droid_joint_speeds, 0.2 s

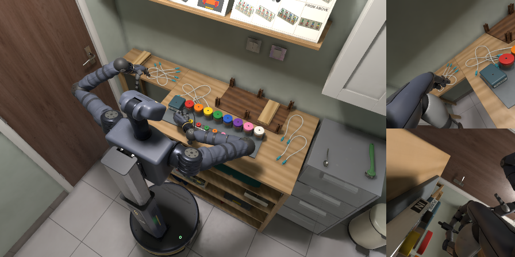R joints 69 35 -107 128 -32 -44 13, 449 59 974, 94 30 -17, -30 95 0, 2, tips 19 34 106, 19 57 107, 7 45 62, -11 44 55, -22 42 50. L joints 74 76 -39 131 81 -97 49, 420 308 1149, 0 0 -100, -100 0 0, 96, tips 15 12 123, 21 -106 124, 4 -106 125, -13 -107 122, -28 -104 102. Torso joints 696. Base. Camera -376 -529 2204, 49 31 -81, 50 -87 -3

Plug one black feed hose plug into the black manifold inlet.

[-0.15, 0.03, 0.01, -0.10, -0.19, 0.09, 0.06, 1.00, 0.000, 0.000, 0.000, 0.000, 0.000, 0.000, 0.000, 0.000, 0.000, 0.000, 0.000, 0.000, 0.000, 0.000, 0.000, 0.00, 0.00, 0.00, 0.00, 0.00, 0.00, 0.00, 0.00, 0.000, 0.000, 0.000, 0.000, 0.000, 0.000, 0.000, 0.000, 0.000, 0.000, 0.000, 0.000, 0.000, 0.000, 0.000, 0.000, 0.000, 0.000, 0.00]
